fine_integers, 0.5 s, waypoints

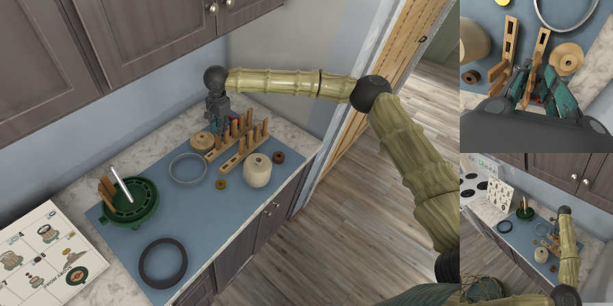R 866 -329 168, 0 -1 -100, 100 -2 0, 26. Base. Camera 336 187 923, 42 -46 -78, -74 -68 0
86604,-32942,16827,22416,21903,-193,2600,0,0,0

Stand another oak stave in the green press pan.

86606,-32942,14303,22417,21902,-184,2599,4,0,6
